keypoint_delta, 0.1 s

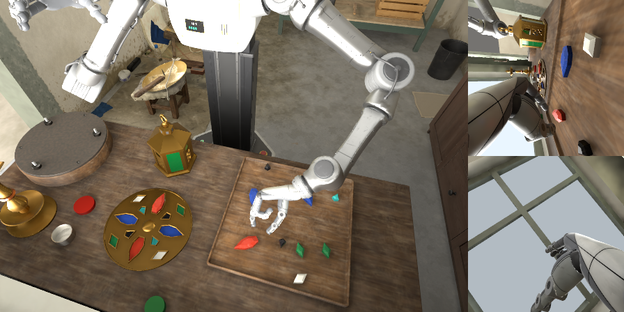R -301 215 506, 43 13 -89, -85 -28 -45, 104, tips 9 -10 133, 25 112 135, 7 113 135, -11 113 131. L 63 745 354, -35 67 -65, 90 5 -43, 17, tips 15 -27 134, 16 -74 135, 7 -47 80, -11 -43 71. Base. Camera 806, -2 77 63, 100 2 0

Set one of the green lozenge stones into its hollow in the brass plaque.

R500500500500500500500500500 L553507483493500502502501498t499500500i500500500m500500500r500500500 B500500500
